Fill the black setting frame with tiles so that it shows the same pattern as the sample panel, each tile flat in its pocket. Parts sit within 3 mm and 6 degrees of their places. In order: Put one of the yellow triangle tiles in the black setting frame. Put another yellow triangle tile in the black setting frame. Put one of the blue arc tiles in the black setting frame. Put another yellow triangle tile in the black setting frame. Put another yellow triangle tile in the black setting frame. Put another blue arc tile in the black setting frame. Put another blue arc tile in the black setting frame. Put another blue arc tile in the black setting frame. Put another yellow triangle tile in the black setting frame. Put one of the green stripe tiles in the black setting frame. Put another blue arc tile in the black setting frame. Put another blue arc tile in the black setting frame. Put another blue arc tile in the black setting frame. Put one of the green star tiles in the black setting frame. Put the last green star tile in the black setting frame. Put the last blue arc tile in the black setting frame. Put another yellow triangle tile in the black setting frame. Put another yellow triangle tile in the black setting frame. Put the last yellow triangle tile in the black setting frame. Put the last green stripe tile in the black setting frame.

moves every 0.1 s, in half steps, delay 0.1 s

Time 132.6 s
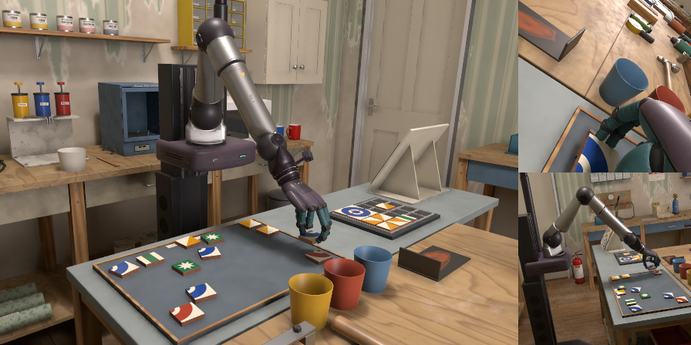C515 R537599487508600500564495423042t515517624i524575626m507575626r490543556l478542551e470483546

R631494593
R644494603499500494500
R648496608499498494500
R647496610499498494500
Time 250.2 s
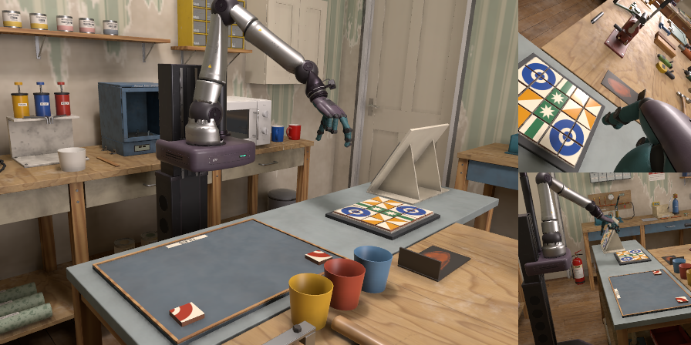C515 R562556575500600499566499425096t515488623i524602626m506606626r490541566l478539559e473456622

hold
hold
hold
hold
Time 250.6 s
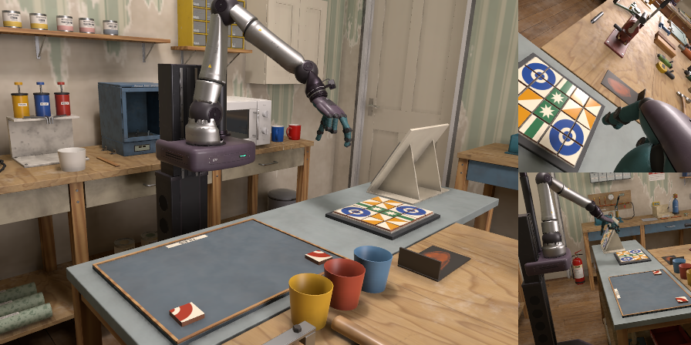C515 R562556575500600499566499425096t515488623i524602626m506606626r490541566l478539559e473456622

hold
hold
hold
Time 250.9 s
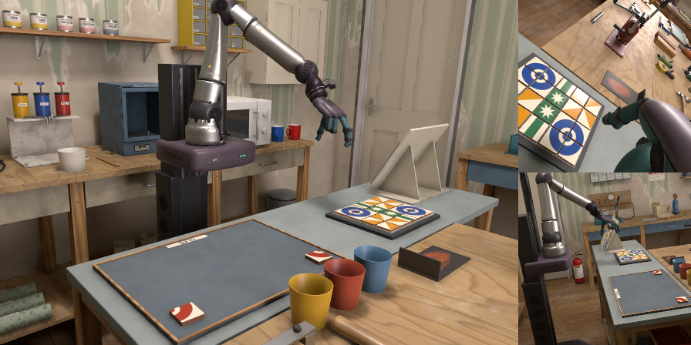C515 R562556575500600499566499425096t515488623i524602626m506606626r490541566l478539559e473456622

hold
hold
hold
hold
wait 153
done
